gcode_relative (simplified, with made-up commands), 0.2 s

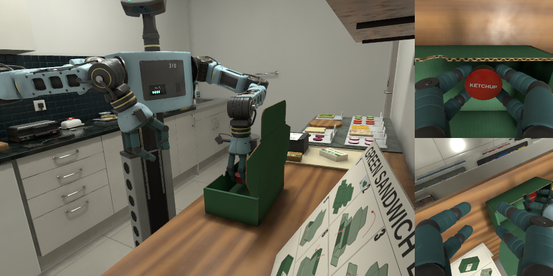R 390 -233 1052, 14 38 -91, 0 92 39, 32, tips 19 -24 131, 19 24 131, -19 24 131, -19 -24 131. L 472 24 916, -1 0 -100, -27 96 1, 28, tips 19 21 131, 19 -23 131, -19 -23 131, -19 22 131. Base. Camera 969 -563 1247, -72 65 -25, 68 73 -6

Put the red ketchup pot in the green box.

T1 G91 G1 X0.0 Y0.0 Z0.0 A0.0 B0.0 C0.0 S32.0
T2 G91 G1 X-0.2 Y0.4 Z-14.1 A0.0 B0.0 C0.0 S12.9
T2 M100 (thumb) -0.5 -1.0 -0.4
T2 M100 (index) 0.0 1.5 -0.5
T2 M100 (middle) 0.0 1.0 -0.5
T2 M100 (ring) 0.0 -1.5 -0.5
